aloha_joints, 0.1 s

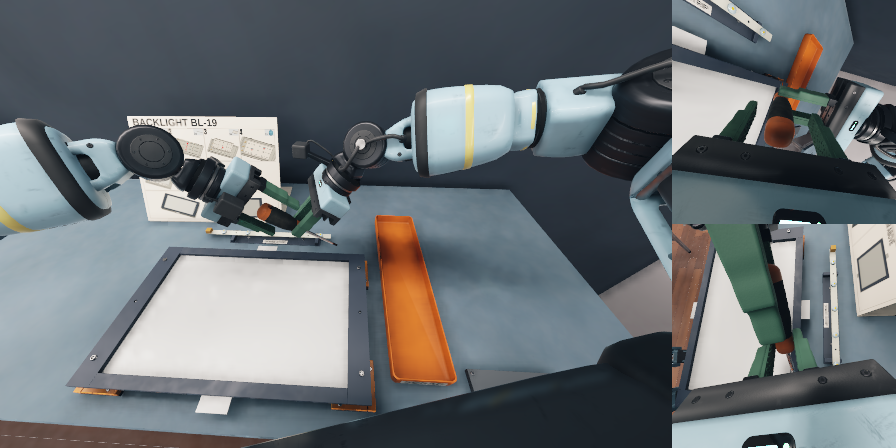R joints 135 26 -117 95 -43 39 134, 519 4 164, 0 65 -76, 100 0 1, 25. L joints 123 38 -98 99 127 -48 47, 516 35 194, 0 -73 -69, 0 -69 73, 72. Torso joints 429. Base. Head -10 45. Camera 183 -15 491, 70 -13 -70, -18 -98 0
[2.155, 0.670, -1.718, 1.719, 2.210, -0.838, 0.818, 0.65, 2.357, 0.461, -2.043, 1.663, -0.751, 0.673, 2.332, 0.23, 0.429, 0.000, 0.000, 0.000, -0.178, 0.780]

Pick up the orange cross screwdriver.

[2.154, 0.672, -1.718, 1.720, 2.210, -0.837, 0.817, 0.65, 2.356, 0.457, -2.042, 1.660, -0.750, 0.675, 2.332, 0.00, 0.429, -0.020, -0.009, -0.103, -0.178, 0.780]
